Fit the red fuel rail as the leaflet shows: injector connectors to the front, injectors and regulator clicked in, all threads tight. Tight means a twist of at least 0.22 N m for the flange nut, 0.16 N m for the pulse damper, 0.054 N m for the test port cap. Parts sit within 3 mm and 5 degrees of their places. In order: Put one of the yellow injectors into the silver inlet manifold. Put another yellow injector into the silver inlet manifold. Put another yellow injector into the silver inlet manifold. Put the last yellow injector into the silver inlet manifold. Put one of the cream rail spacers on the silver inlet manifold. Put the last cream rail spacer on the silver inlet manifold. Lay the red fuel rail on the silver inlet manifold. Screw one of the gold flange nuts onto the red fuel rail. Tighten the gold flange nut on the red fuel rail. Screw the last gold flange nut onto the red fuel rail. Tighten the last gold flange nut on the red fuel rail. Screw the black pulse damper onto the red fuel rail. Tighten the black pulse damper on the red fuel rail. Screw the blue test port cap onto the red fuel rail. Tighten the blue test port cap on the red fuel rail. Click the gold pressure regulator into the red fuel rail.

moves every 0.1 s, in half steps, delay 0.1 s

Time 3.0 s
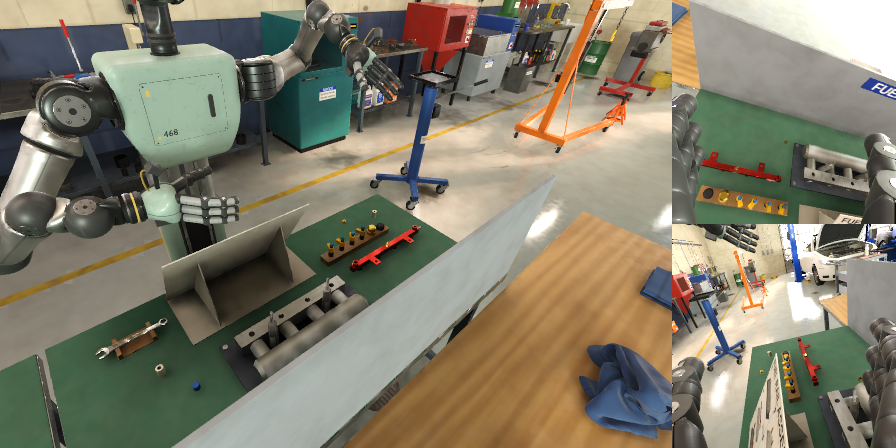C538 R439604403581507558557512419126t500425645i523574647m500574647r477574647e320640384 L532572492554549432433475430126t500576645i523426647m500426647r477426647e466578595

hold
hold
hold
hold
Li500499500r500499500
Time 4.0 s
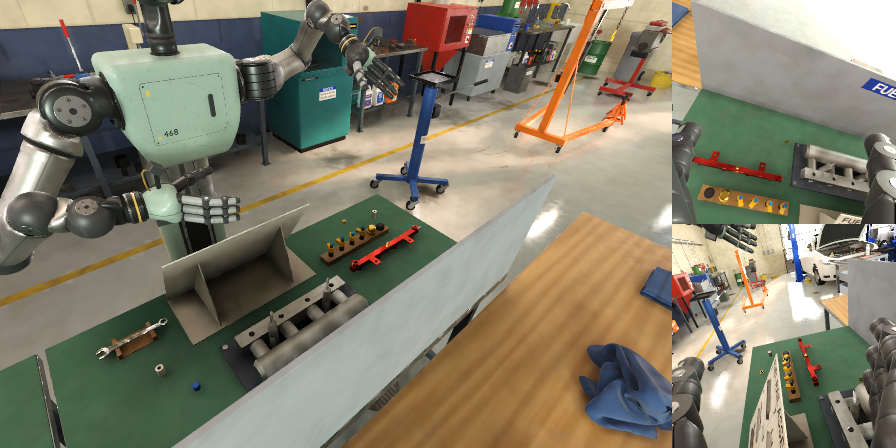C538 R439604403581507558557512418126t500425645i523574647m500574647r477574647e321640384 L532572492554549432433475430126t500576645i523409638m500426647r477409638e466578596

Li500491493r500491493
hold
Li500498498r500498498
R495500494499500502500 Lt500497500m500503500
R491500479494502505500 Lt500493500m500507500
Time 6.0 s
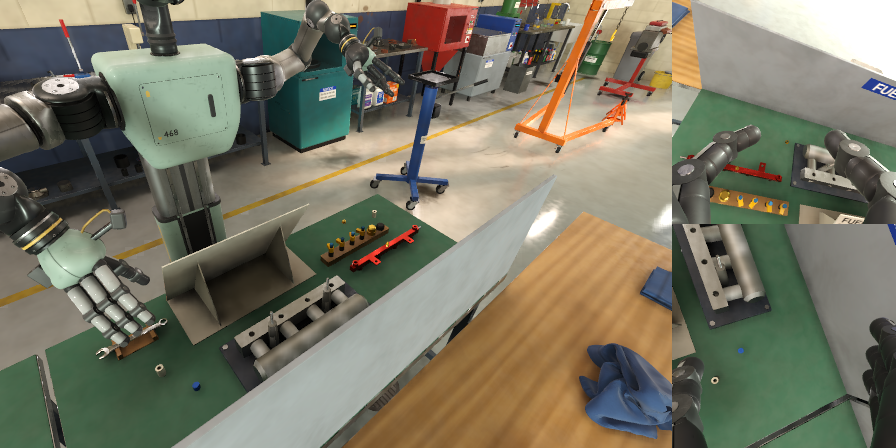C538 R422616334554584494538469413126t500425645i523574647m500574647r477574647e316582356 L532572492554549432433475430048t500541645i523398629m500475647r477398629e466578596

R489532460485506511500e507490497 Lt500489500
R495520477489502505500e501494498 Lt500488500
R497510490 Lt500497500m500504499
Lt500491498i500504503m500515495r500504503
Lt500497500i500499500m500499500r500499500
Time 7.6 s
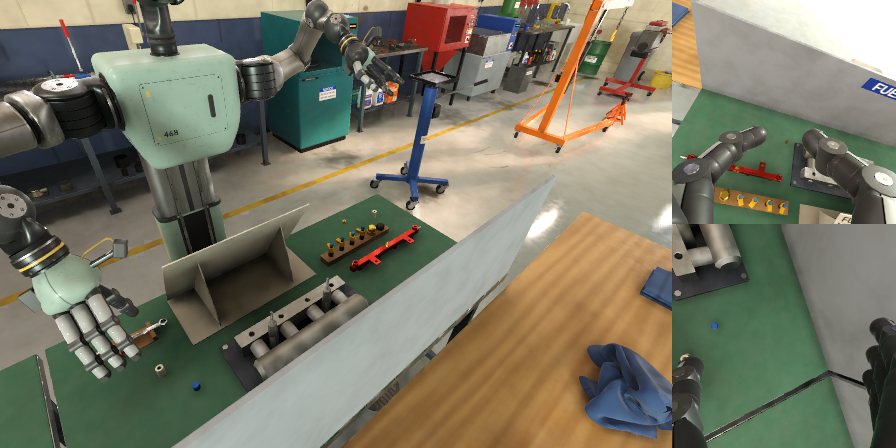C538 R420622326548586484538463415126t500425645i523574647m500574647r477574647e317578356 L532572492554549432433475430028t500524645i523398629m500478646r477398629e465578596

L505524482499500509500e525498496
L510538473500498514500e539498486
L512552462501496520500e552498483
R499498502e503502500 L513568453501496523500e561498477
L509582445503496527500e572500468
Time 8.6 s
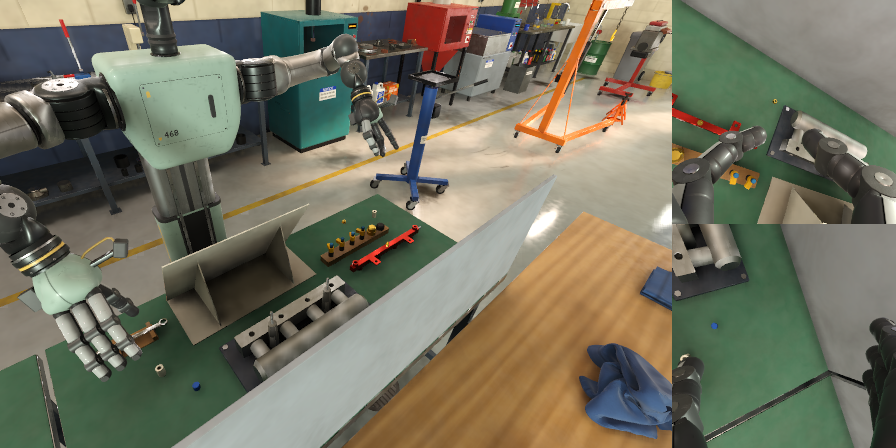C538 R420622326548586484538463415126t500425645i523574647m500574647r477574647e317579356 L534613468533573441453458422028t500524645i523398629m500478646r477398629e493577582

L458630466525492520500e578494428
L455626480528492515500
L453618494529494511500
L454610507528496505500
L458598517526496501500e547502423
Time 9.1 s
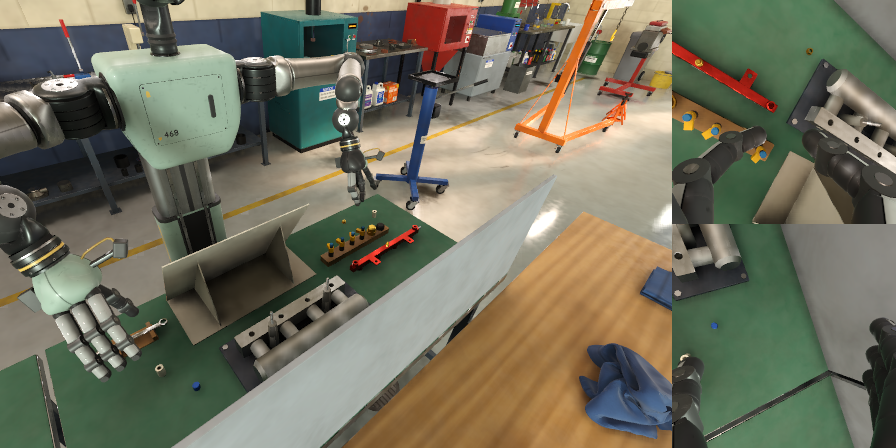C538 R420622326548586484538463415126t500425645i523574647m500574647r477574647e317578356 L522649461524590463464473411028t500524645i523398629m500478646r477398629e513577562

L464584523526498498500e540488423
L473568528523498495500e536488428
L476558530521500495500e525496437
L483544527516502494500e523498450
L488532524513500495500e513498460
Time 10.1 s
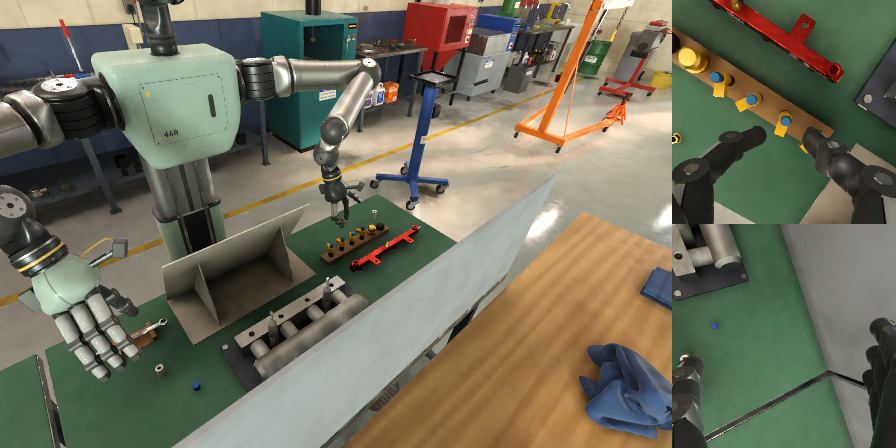C538 R420622326548586484538463415126t500425645i523574647m500574647r477574647e317579356 L513674471529595489465500406028t500524645i523398629m500478646r477398629e525576537

L499520502
L500542500500502500500
L498550499
L497546498498502499500
L498540499498502499500
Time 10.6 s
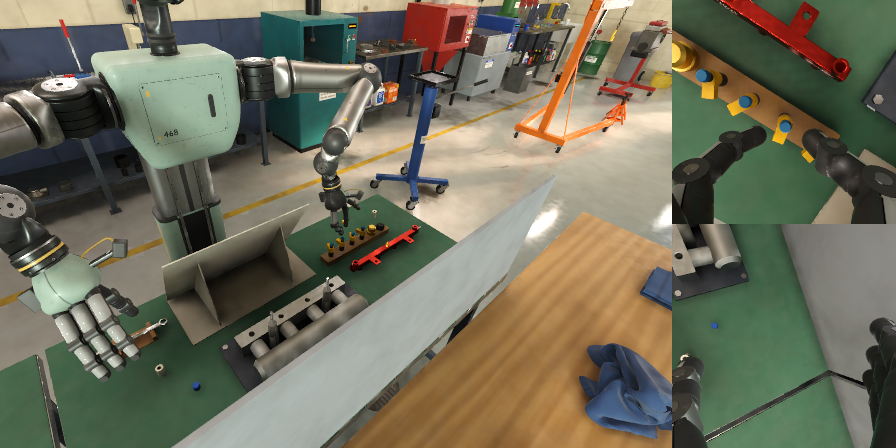C538 R420622326548586484538463415126t500425645i523574647m500574647r477574647e317579356 L513682470529595489464500407028t500524645i523398629m500478646r477398629e526579535

L497534500
L497528500
L499526502e500518500
L499520502
L498514503
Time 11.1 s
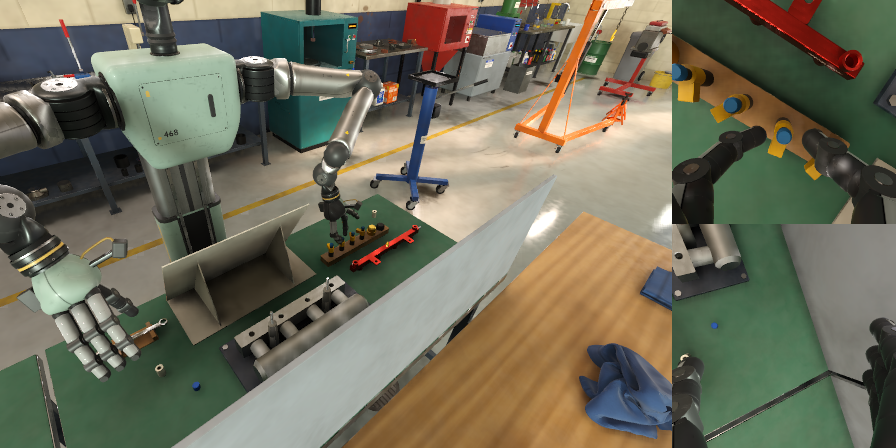C538 R420622326548586484538463415126t500425645i523574647m500574647r477574647e317579356 L513691470529595489463500407028t500524645i523398629m500478646r477398629e526584534

L499506502
hold
hold
L499496502500498500500t500499500m500501500
L500496500499496502500t500495500m500505500
hold
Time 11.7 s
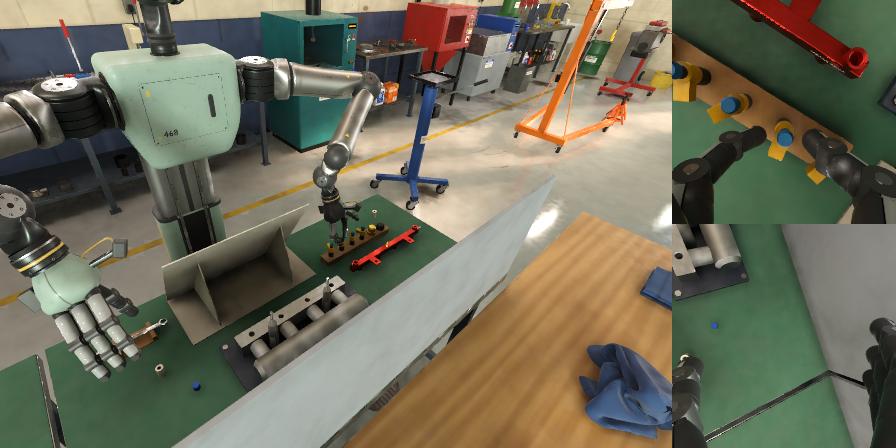C538 R420622326548586484538463415126t500425645i523574647m500574647r477574647e317579356 L513693470529595489464500407028t500524645i523398629m500478646r477398629e526585533

Lt500496500m500505500
Lt500496500m500505500
Lt500496500m500505500
Lt500496500m500505500
Lt500496500m500505500
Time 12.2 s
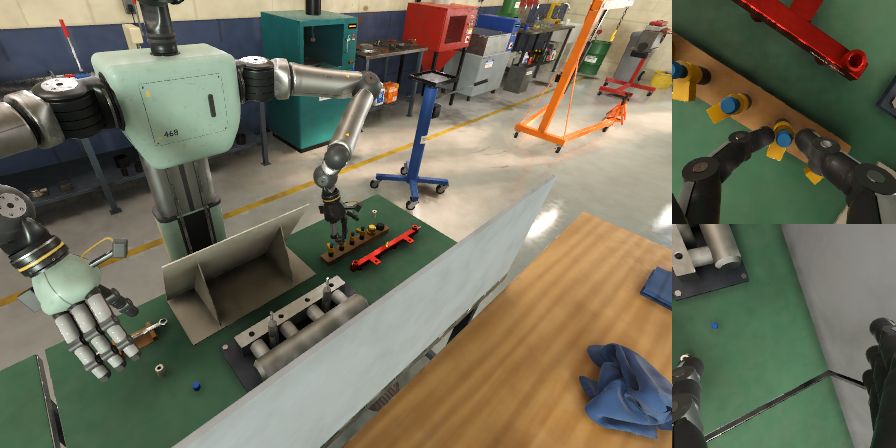C538 R420622326548586484538463415126t500425645i523574647m500574647r477574647e317579356 L513692470529595488465499406014t500518645i523398629m500486647r477398629e526585534

Lt500496500m500502500
Lt500497499i500500501m500506498r500500501
Lt500492496i500504503m500515493r500504503
Lt500487494i500506505m500523488r500506505
Lt500486493i500506505m500523488r500506505
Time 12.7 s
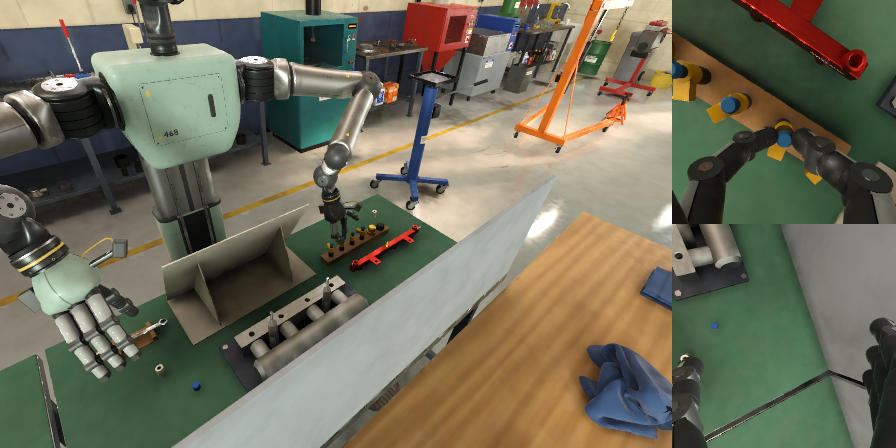C538 R420622326548586484538463415126t500425645i523574647m500574647r477574647e317579356 L513692470529595488465499406009t500515645i523398630m500488647r477398630e526584534

Lt500485494i500506505r500506505
L499496502i500506505m500523489r500506505
L499480502t500486494i500507505r500507505
L499458502i500507504r500507504
L498434499i500507504m500523488r500507504
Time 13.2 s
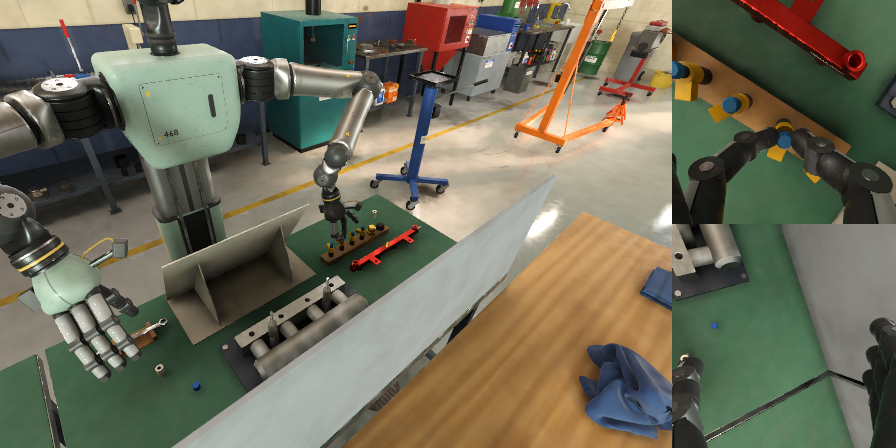C538 R420622326548586484538463415126t500425645i523574647m500574647r477574647e317579356 L513691470529595489465499406007t500514644i523408638m500489646r477408638e526584534

L500414493501500498500i500507504r500507504
L503402482501502498500i500507504r500507504
L505396472501504498500i500507503r500507503e508446471
L507398456502504497500e510422448
L509406443504504498500i500503501r500503501e507406431
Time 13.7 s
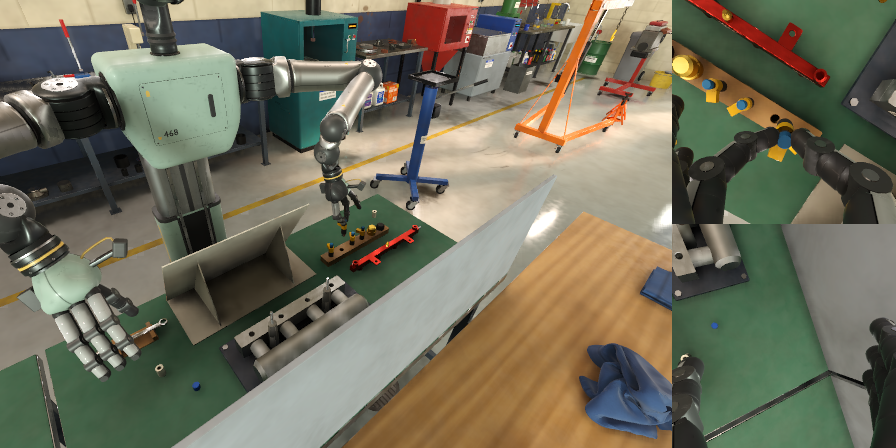C538 R420622326548586484538463415126t500425645i523574647m500574647r477574647e317579356 L514668466529595488463499407007t500514644i523419644m500489646r477419644e526574534

L504414429504504498500e498398416
L499426418502506497500e490406410
L493436412502506497500e485424406
L488444406501506498500e476428402
L478456403500506500500e472440402
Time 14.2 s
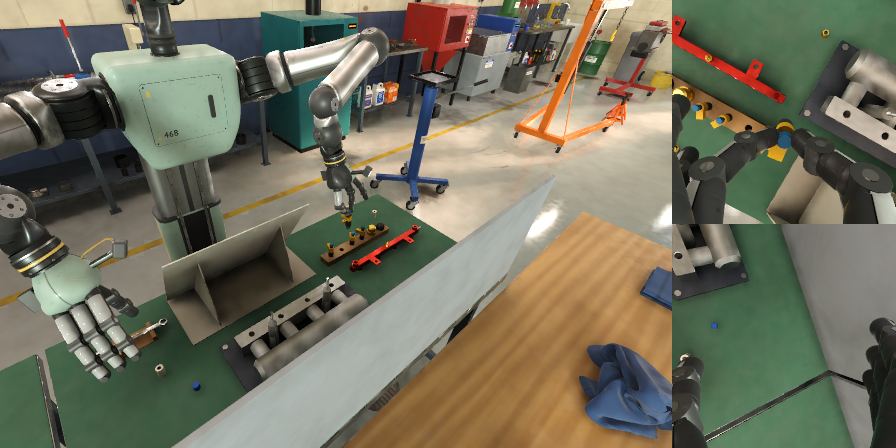C538 R420622326548586484538463415126t500425645i523574647m500574647r477574647e317579356 L514646445531594488459502409007t500514644i523422645m500489646r477422645e524550512

L470462400498506499500e469456402
L462472402
L455478404498504499500e457472401
L446484406497506500500e446468403
L440490411e447480409
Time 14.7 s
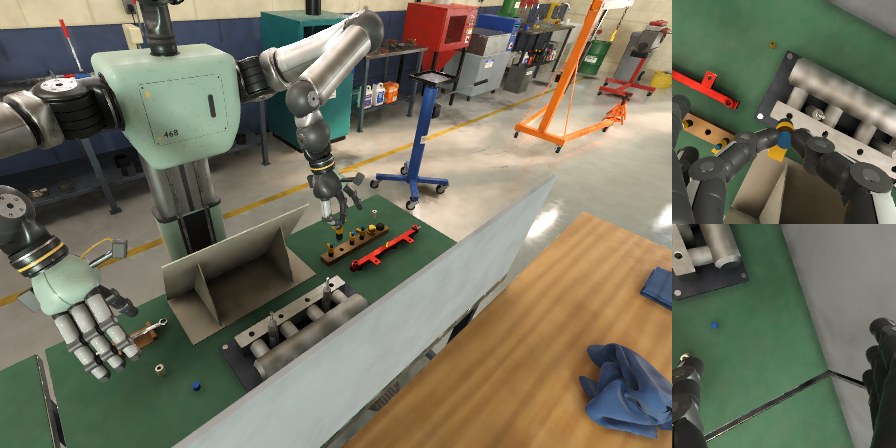C538 R420622326548586484538463415126t500425645i523574647m500574647r477574647e317579356 L505637418531594487455502411007t500514644i523422645m500489646r477422645e515538485

L434498417499504502500
L428504422
L423512429498502503500
L418520432496502502500
L418530440498502503500
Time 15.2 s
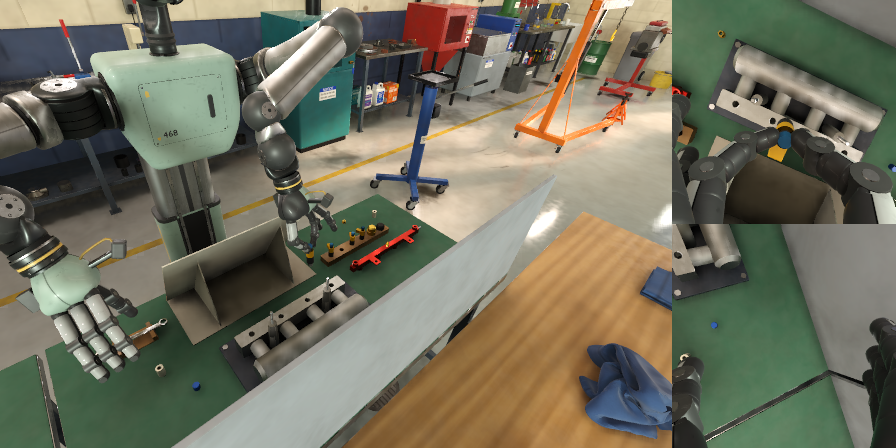C538 R420622326548586484538463415126t500425645i523574647m500574647r477574647e316579356 L486637394529595485452501412007t500514644i523422645m500489646r477422645e500537461

L416538448498502503500e440532428
L416550456498502503500e440536433
L422560462498502503500
L430574470
L442584478499502502500
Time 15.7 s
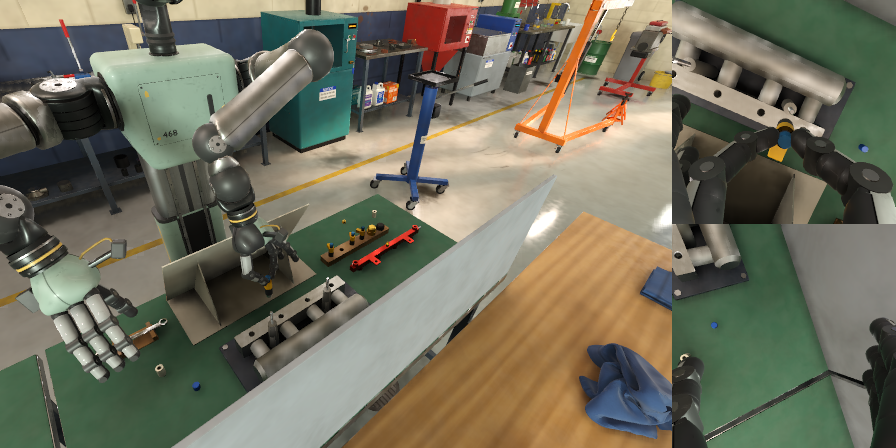C538 R420622326548586484538463415126t500425645i523574647m500574647r477574647e317579356 L463650379526595484451499413007t500514644i523422645m500489646r477422645e484546442

L455590488e469578461
L473584493499500502500
L484572498
L494552501e497550490
L498526503
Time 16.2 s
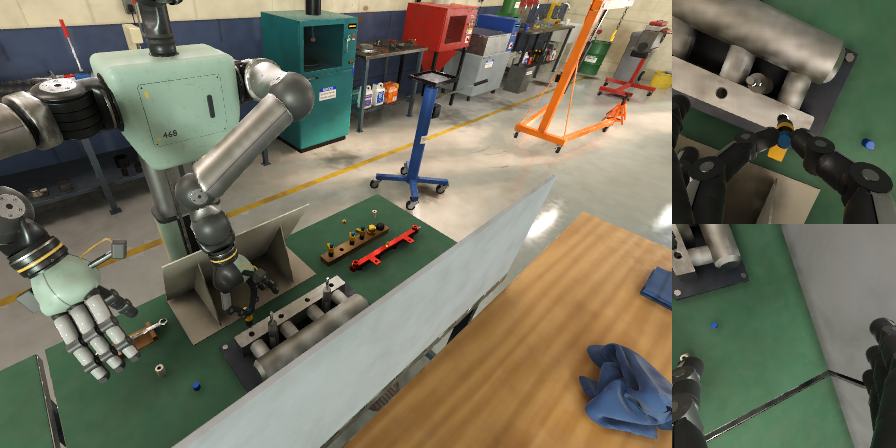C538 R420622326548586484538463415126t500425645i523574647m500574647r477574647e317579356 L452673375525596485450499413007t500514644i523422645m500489646r477422645e476564433

L499506504
hold
hold
L500498503
hold
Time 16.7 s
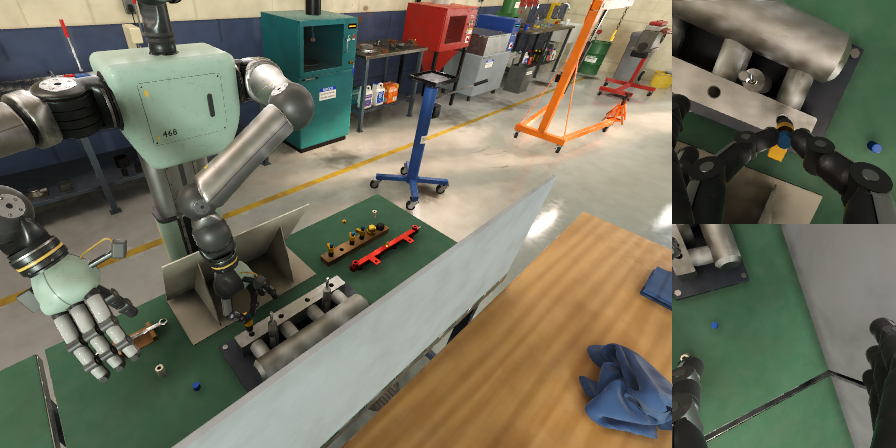C538 R420622326548586484538463415126t500425645i523574647m500574647r477574647e317578356 L452677375525596484450498413007t500514644i523422645m500489646r477422645e476568432

L502498504
L502498504
hold
hold
L500506503504500501500
L502512501507500500500
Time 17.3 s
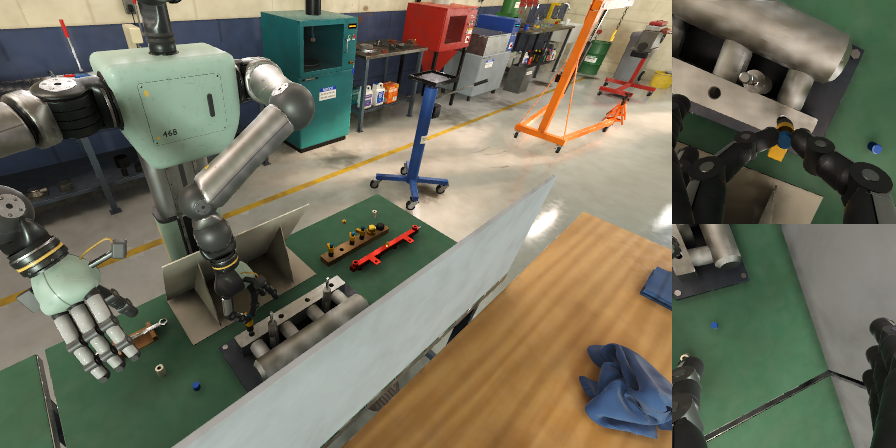C538 R420622326548586484538463415126t500425645i523574647m500574647r477574647e317578356 L453677375525596484450499413007t500514644i523422645m500489646r477422645e476568432

L500514503506500499500
L500512503
L499510504
L500508503e498518499
Re504502498 L500506503e504526501
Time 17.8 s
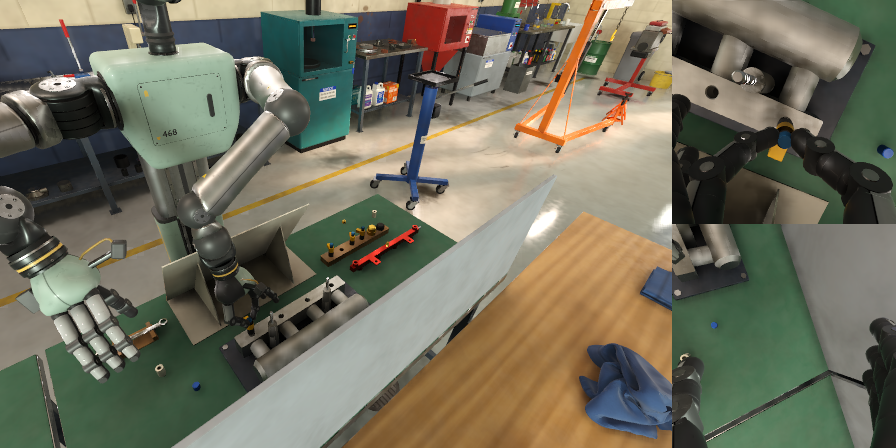C538 R420622326548586484538463415126t500425645i523574647m500574647r477574647e317578356 L452681375525596488450502413007t500514644i523422645m500489646r477422645e474571431

L500504503e504522501
hold
hold
hold
hold
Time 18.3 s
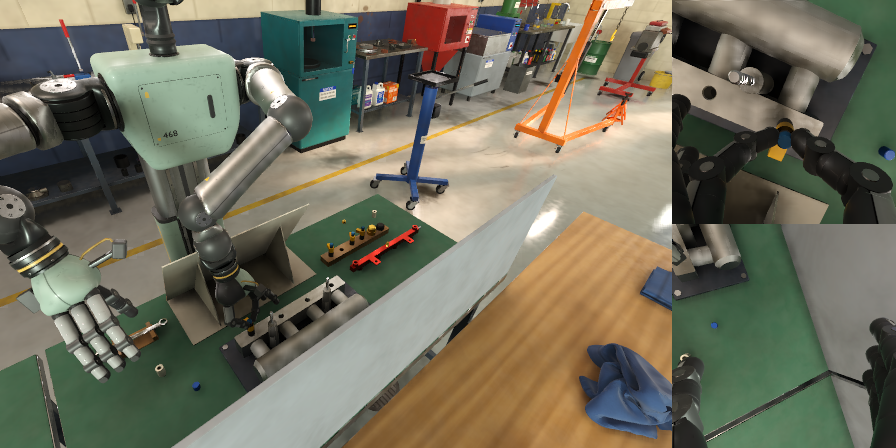C538 R420622326548586484538463415126t500425645i523574647m500574647r477574647e317579356 L453682375525596488450502413007t500514644i523422645m500489646r477422645e475574431

hold
L502504504t500481491m500530483
L502512504499498502500t500480490m500532481
L502514504t500479489m500532480
R500498503 L502516504
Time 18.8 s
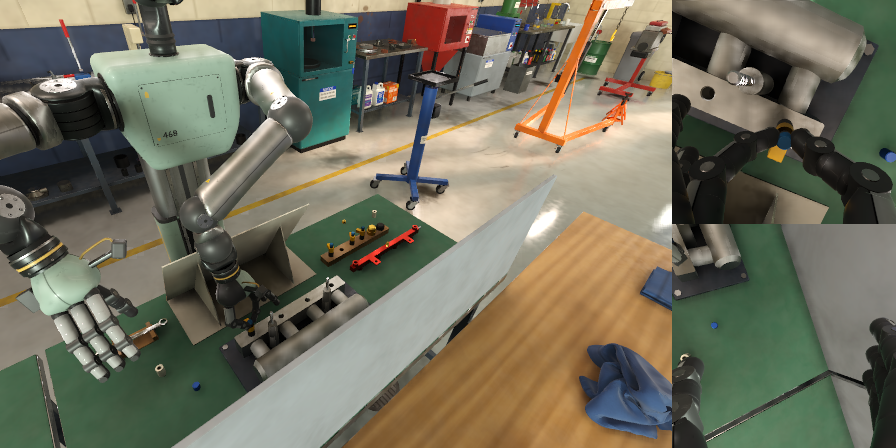C538 R420622326548586484538463415126t500425645i523574647m500574647r477574647e317579356 L453683375525596488451501413006t500513644i523422645m500490646r477422645e475575431

L500520503
L500522503
L502520504
L500520503
Lt500479490m500530484
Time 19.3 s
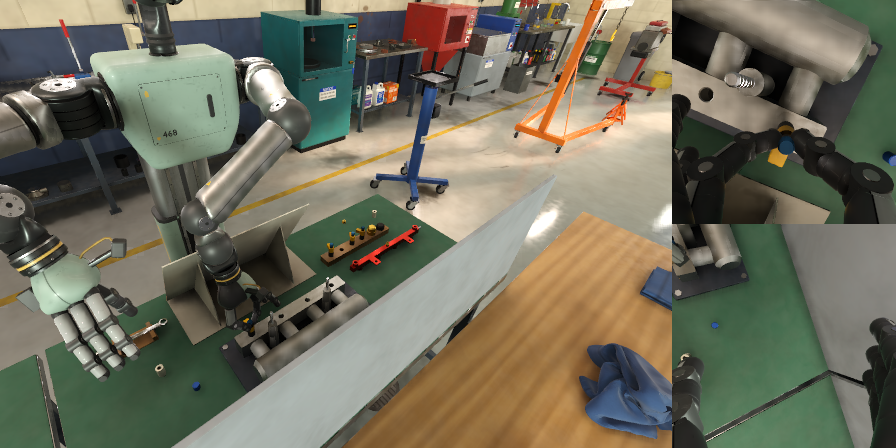C538 R420622326548586484538463415126t500425645i523574647m500574647r477574647e317579356 L453685375525596488451502413006t500514644i523422645m500491644r477422645e475576431

hold
L498508503
L498498503
L497492505
L497486505
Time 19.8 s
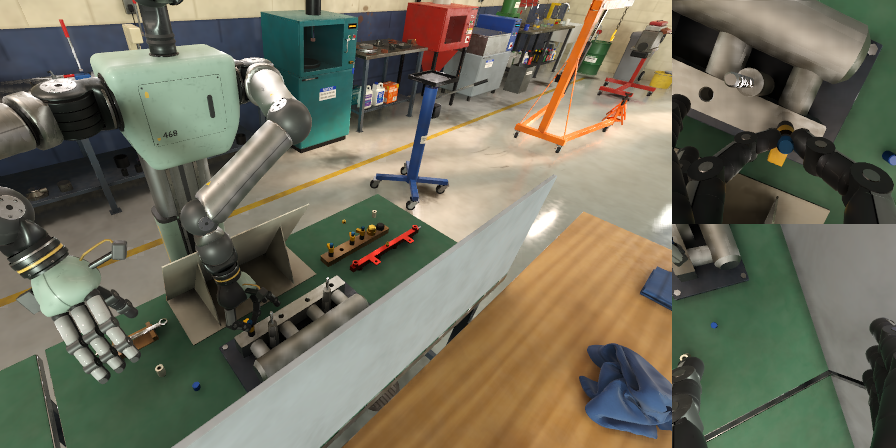C538 R420623326548586484538463415126t500425645i523574647m500574647r477574647e317579356 L453684375525596488451502413006t500514644i523422645m500491645r477422645e475576431

L497484505m500531482
hold
L497488505
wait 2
L497494505t500488495m500517492
L497498505t500501500m500501500
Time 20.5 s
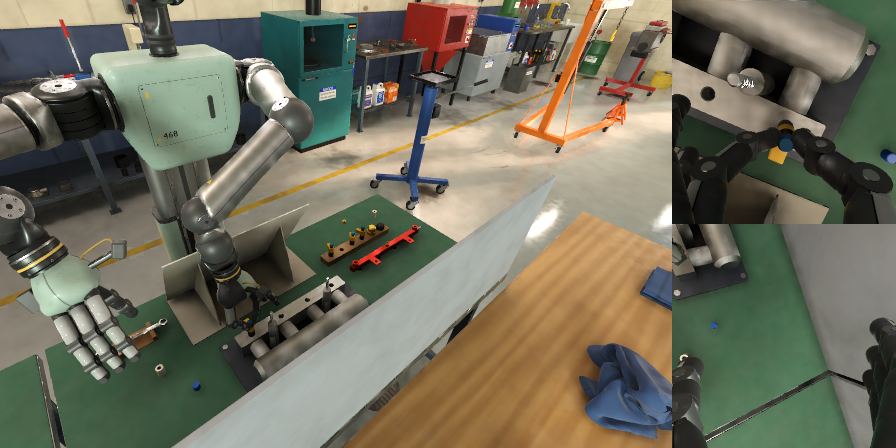C538 R420622326548586484538463415126t500425645i523574647m500574647r477574647e316579356 L453683375524596488451502413006t500515644i523422645m500491646r477422645e476575432

Lm500499500
hold
Lt500500499m500500499
Lt500501499m500500499
Lt500505499i500498499m500496499r500498499
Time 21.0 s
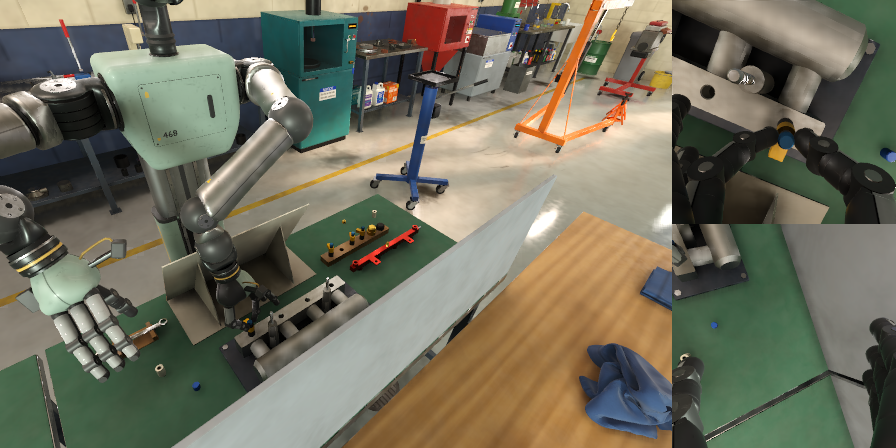C538 R420622326548586484538463415126t500425645i523574647m500574647r477574647e317579356 L453683375524596488451501413011t500517645i523422645m500488646r477422645e476575432

Lt500507500i500488494m500492500r500488494
Lt500505500i500483491m500492500r500483491
Lt500502501i500486492m500495501r500486492
Lt500499501i500489492r500489492
hold
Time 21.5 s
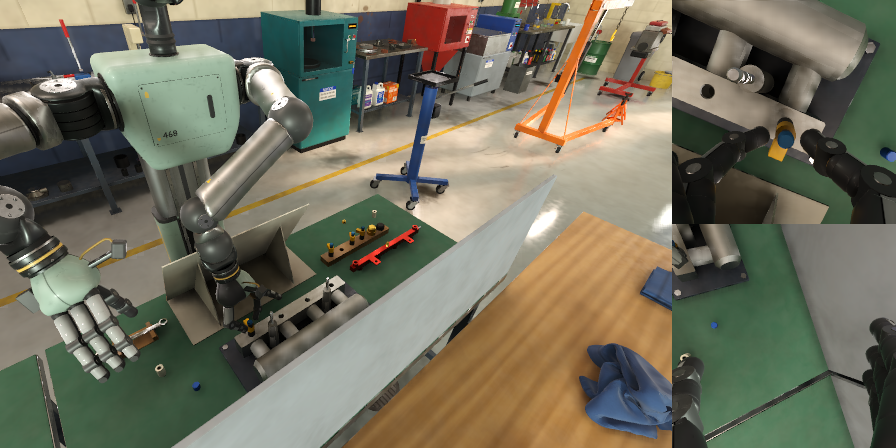C538 R420622326548586484538463415126t500425645i523574647m500574647r477574647e317579356 L453683375524596488451501413025t500523644i523406636m500480646r477406636e476575432

Lt500499500
Li500496497r500496497
Li500496496r500496496
Li500496496r500496496
L500492503t500502500m500498500
L502478501499496502500
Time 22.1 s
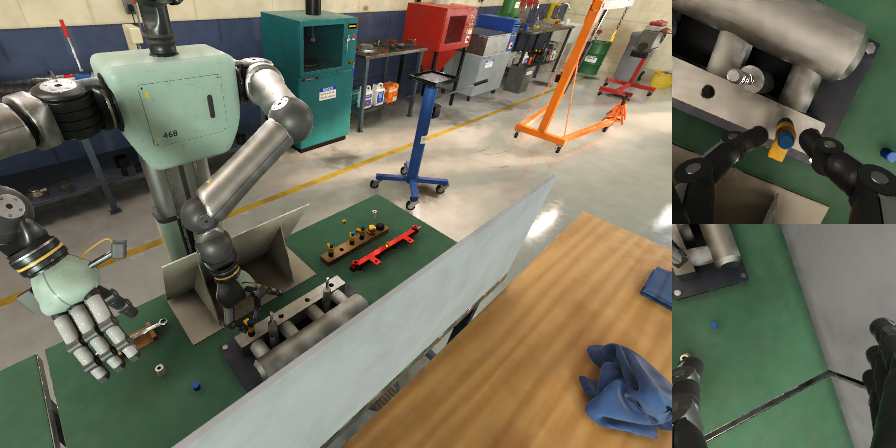C538 R420622326548586484538463415126t500425645i523574647m500574647r477574647e317579356 L453683375524596488451501413024t500521645i523399631m500480647r477399631e476575432

L507458500495488504500
L519438501489468512500
L533424506483448520500
L542426517480434525500
L547432531480426528500
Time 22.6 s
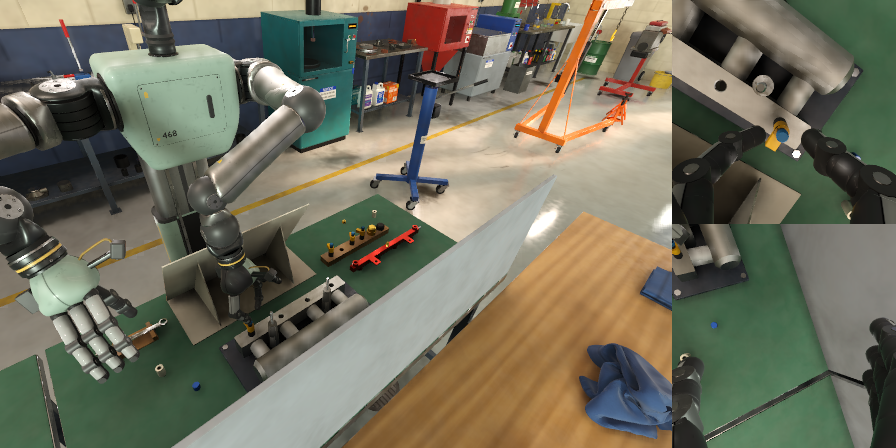C538 R420622326548586484538463415126t500425645i523574647m500574647r477574647e317579356 L456671375519597485473491404028t500523645i523398629m500478647r477398629e485569437

L547444541483424532500
L545454547486424534500e582492578
L546462552487422535500e577484586
L544466556490422535500e570498588
L545474561493424537500e565514595
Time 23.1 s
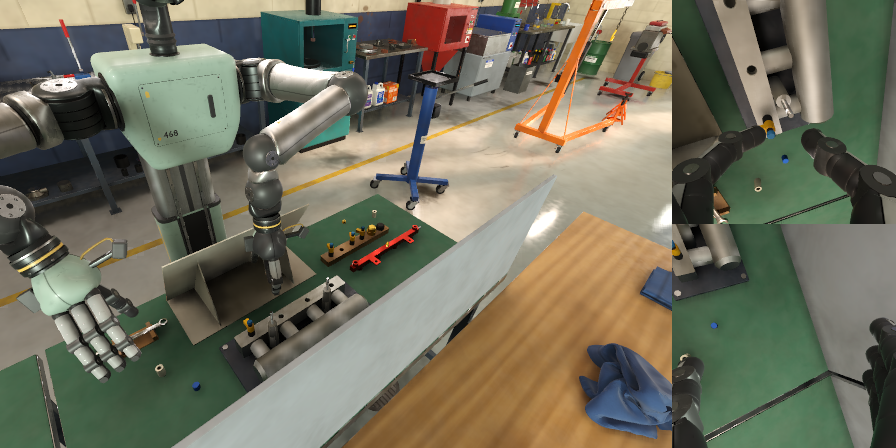C538 R420622326548586484538463415126t500425645i523574647m500574647r477574647e316579356 L469656385503597478547479414028t500523645i523398629m500478647r477398629e509566457

L547480565497424539500e563524605
L546484567498424540500
L544488566501426540500
L545492568506424541500
L541496570507428542500
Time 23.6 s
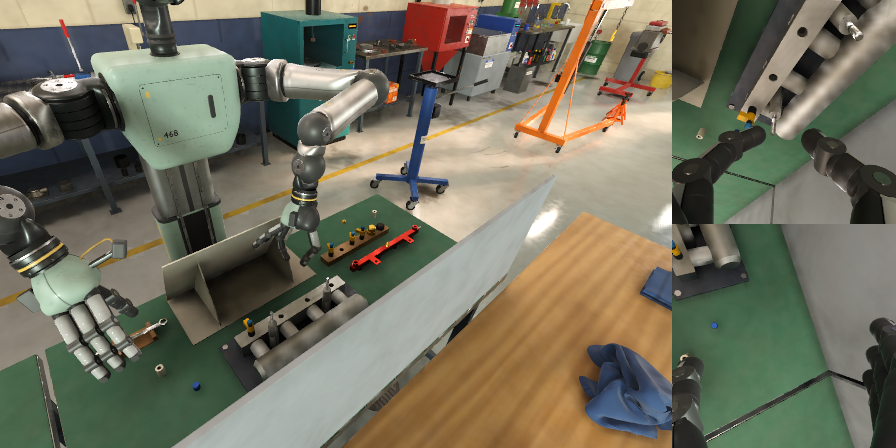C538 R420622326548586484538463415126t500425645i523574647m500574647r477574647e316579356 L481651402486595470595504470028t500523645i523398629m500478647r477398629e525572487

L539500569509428543500
L541504570512428545500
L540508572514430546500
L540512572517432546500
L537516573518432547500
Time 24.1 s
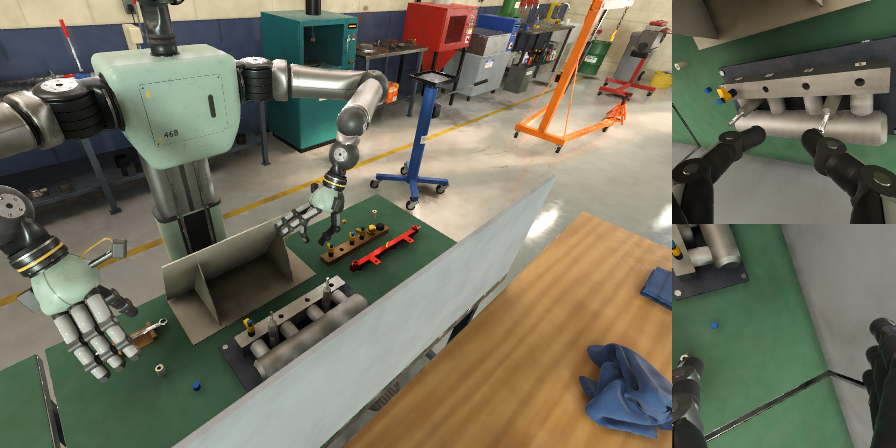C538 R420622326548586484538463415126t500425645i523574647m500574647r477574647e316579356 L493651420470589464582543538028t500523645i523398629m500478647r477398629e528580518

L534520573523434548500
L533526575524436549500
L531530571526438550500
L529536574529438552500
L525544572530440551500
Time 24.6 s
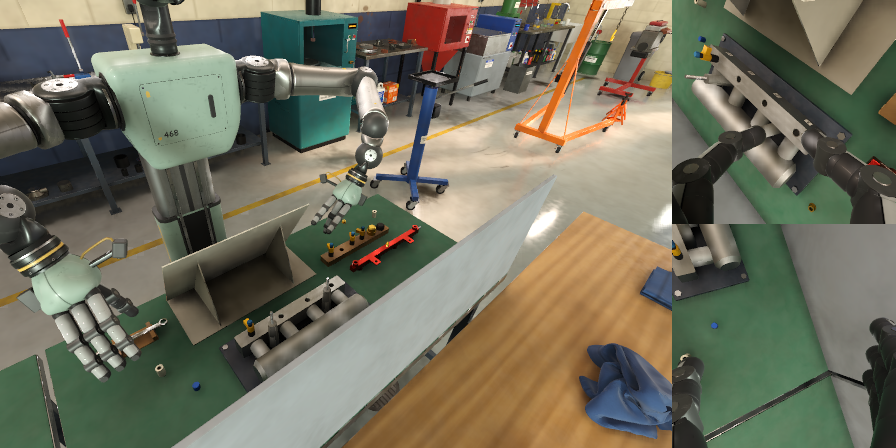C538 R420622326548586484538463415126t500425645i523574647m500574647r477574647e316579356 L502658440455579459519553583028t500523645i523398629m500478647r477398629e523583542

L520554568532442552500
L514564566534444553500
L506570558531452546500
L499568546528462540500
L494558530521474529500
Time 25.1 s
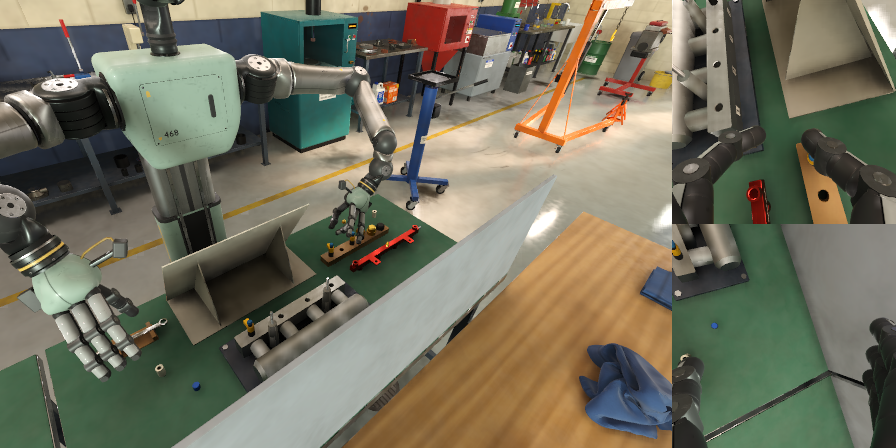C538 R420622326548586484538463415126t500425645i523574647m500574647r477574647e317579356 L507673458443568454452518586028t500523645i523398629m500478647r477398629e518586552

L493540517513484516500
L494520508505492506500
hold
hold
hold
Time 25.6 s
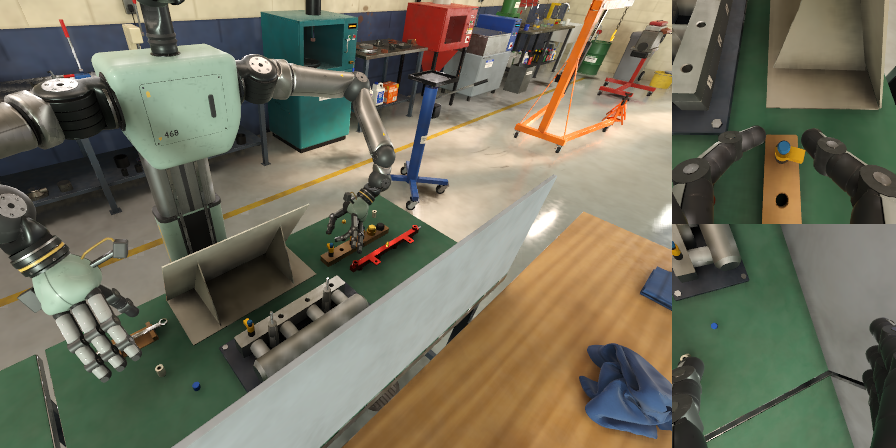C538 R420622326548586484538463415126t500425645i523574647m500574647r477574647e317579356 L506683463439563452439501579028t500523645i523398629m500478647r477398629e518589551

hold
hold
L496498499
hold
hold
L496514502500496500500
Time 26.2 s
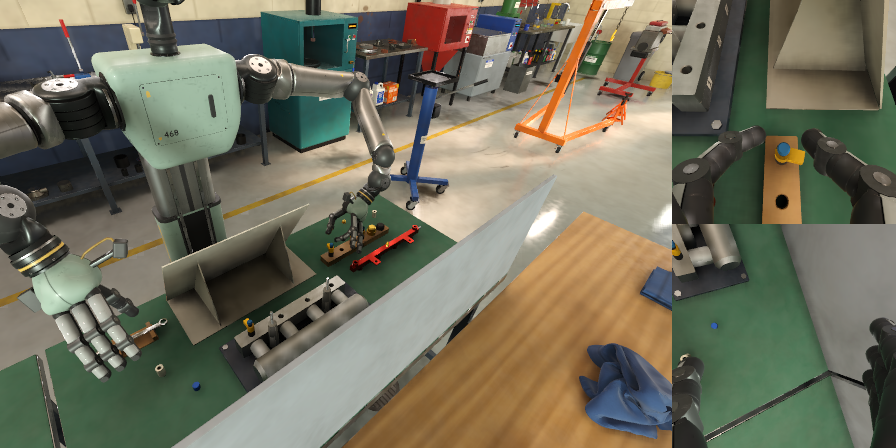C538 R420622326548586484538463415126t500425645i523574647m500574647r477574647e317579356 L506683462439564452439501579028t500523645i523398629m500478647r477398629e518589551

L496528502503492500500
L496532502503492500500e499504494
L498528503501492498500e501502496
L499524502
L497520500
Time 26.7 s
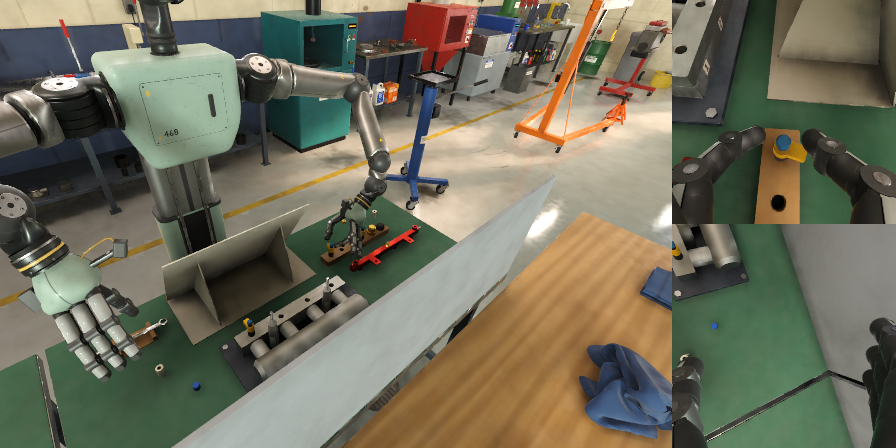C538 R420622326548586484538463415126t500425645i523574647m500574647r477574647e317579356 L506690463443565450434500575028t500523645i523398629m500478647r477398629e518591550

L497514500
L499510502
L499506502
hold
hold
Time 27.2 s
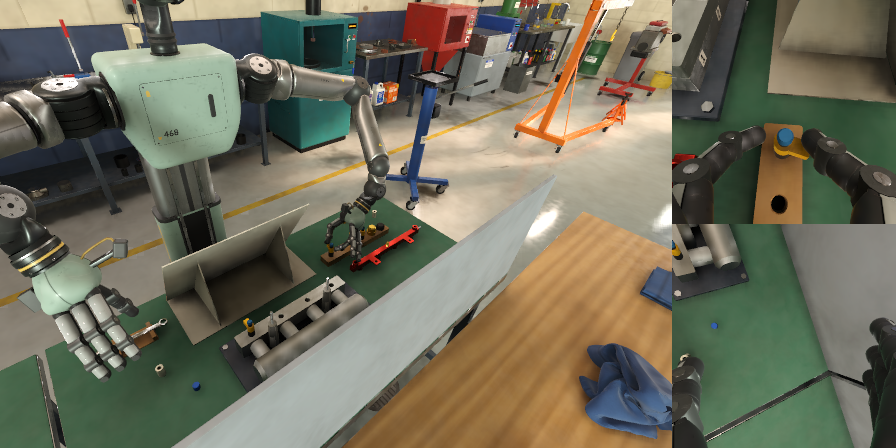C538 R420622326548586484538463415126t500425645i523574647m500574647r477574647e317579356 L506694462443565450434500575028t500523645i523398629m500478647r477398629e519593549

hold
L498498503498496499500t500496500m500504500
L498496503t500495500m500505500
Lt500495500m500505500
L500498500500498500500t500495500m500505500
Lt500495500m500505500
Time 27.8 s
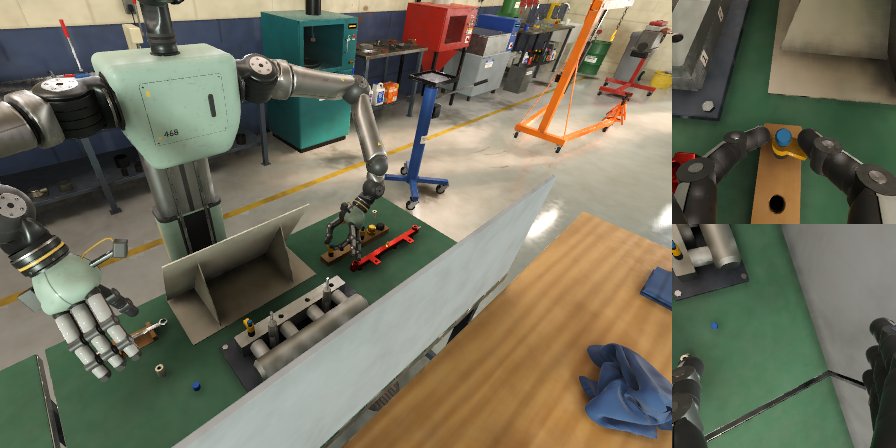C538 R420622326548586484538463415126t500425645i523574647m500574647r477574647e317579356 L505693463444565448433501574020t500519645i523398629m500482647r477398629e518592550

Lt500495500m500505500
Lt500495500m500505500
Lt500497500m500506500
Lt500495497i500501501m500509496r500501501
Lt500489495i500504504m500517491r500504504
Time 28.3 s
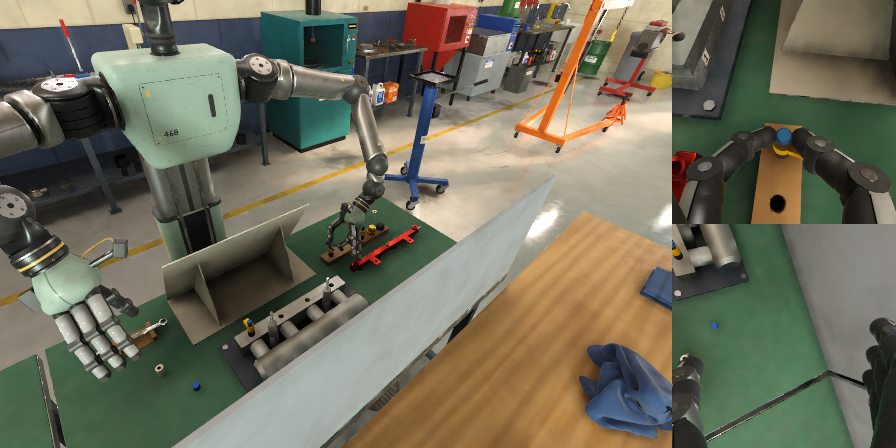C538 R420622326548586484538463415126t500425645i523574647m500574647r477574647e317579356 L506693463444565448432501573010t500515646i523398629m500487648r477398629e518592550

Lt500484492i500506505m500524487r500506505
Li500506505m500522489r500506505
Lt500484493i500506505m500522489r500506505
Li500506505r500506505
L499494502i500507505r500507505
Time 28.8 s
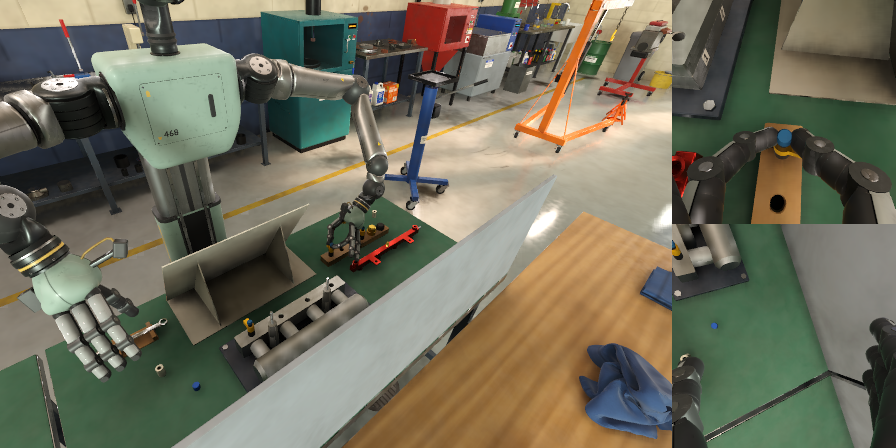C538 R420622326548586484538463415126t500425645i523574647m500574647r477574647e317579356 L506693463444565448432501573007t500514644i523404635m500489646r477404635e518592550

L499480502
L501462496
L505444476498498499500i500504502r500504502
L507434456500496500500i500505503r500505503
L500432434500494500500
